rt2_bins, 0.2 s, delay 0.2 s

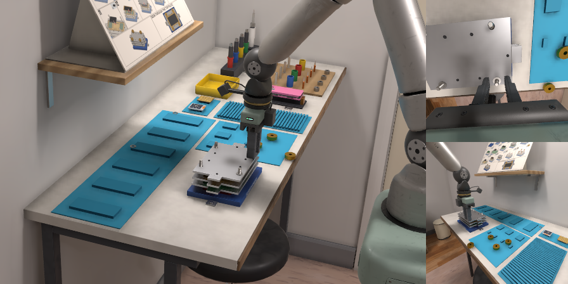R 451 -135 73, -1 0 -100, 0 -100 0, 29. Camera 67 1387 839, 28 -86 -43, -94 -33 5

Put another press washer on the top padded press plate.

0 147 126 142 129 118 133 189
